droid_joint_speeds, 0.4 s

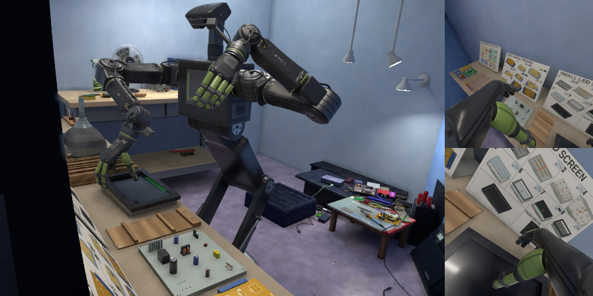R joints 94 7 -116 92 59 -70 106, 503 25 77, -7 1 -100, 98 -16 -7, 83, tips 36 -9 123, 24 89 127, 6 91 126, -10 40 65, -21 39 59. L joints 65 76 -25 126 72 -94 91, 438 329 387, 35 -42 -83, -76 -65 1, 96, tips 15 12 123, 21 -106 124, 4 -106 125, -13 -107 122, -28 -104 102. Torso joints 409. Base. Camera 1064 946 513, -73 -62 -29, -66 75 5

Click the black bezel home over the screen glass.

[0.10, -0.10, -0.02, 0.59, -0.15, -0.39, 0.60, 0.13, -0.009, 0.001, 0.000, -0.001, 0.005, -0.001, 0.000, 0.005, -0.002, 0.000, 0.000, 0.000, 0.000, 0.000, 0.000, 0.00, -0.01, -0.01, 0.00, -0.01, 0.00, 0.00, 0.00, 0.000, 0.000, 0.000, 0.000, 0.000, 0.000, 0.000, 0.000, 0.000, 0.000, 0.000, 0.000, 0.000, 0.000, 0.000, 0.001, 0.000, 0.000, 0.000]
